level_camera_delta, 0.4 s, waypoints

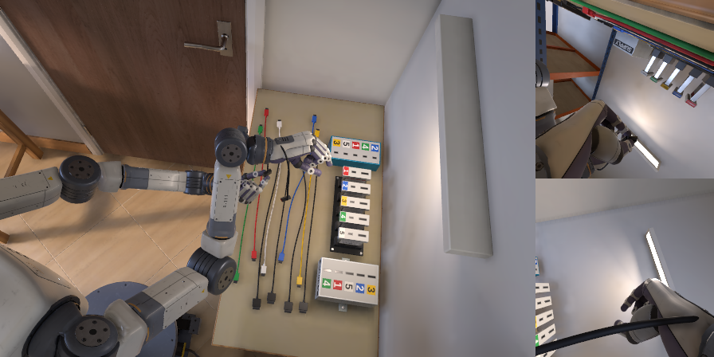R 162 850 406, 71 59 -37, 69 -52 50, 8, tips 15 30 124, 15 63 125, 7 43 74, -10 40 66, -22 39 60. L 32 1037 459, 77 -51 38, -43 2 90, 0, tips 15 -35 124, 17 -52 126, 7 -44 64, -10 -41 57, -22 -41 52. Base. Camera 2000, 4 91 40, 100 -4 0

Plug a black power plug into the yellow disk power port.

R488504486500499500501t501500500i500500500m500501500r500500500l500500499 L481483527489508508500t503479491i503522490m500500499r500499499l500500499 B500500500
